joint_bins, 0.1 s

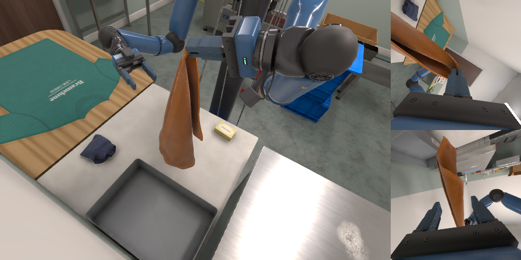R joints 19 9 106 80 -96 -65, 524 -141 331, 30 93 -21, -95 31 0, 70. L joints 8 49 94 82 -107 -110, 609 80 583, 8 -95 -31, 33 -27 90, 3. Torso joints 762. Base. Camera 932 242 800, -56 -22 -80, -50 86 11

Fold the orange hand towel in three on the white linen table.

128 128 128 128 128 128 191 128 128 128 128 128 128 3 128 128 128 128
